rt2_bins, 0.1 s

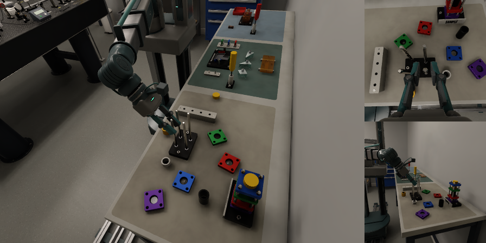R 681 422 124, 0 65 -76, 100 0 0, 23. Camera 1009 624 572, -59 -30 -75, -37 93 -8

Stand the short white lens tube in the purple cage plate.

0 128 125 130 128 128 130 194
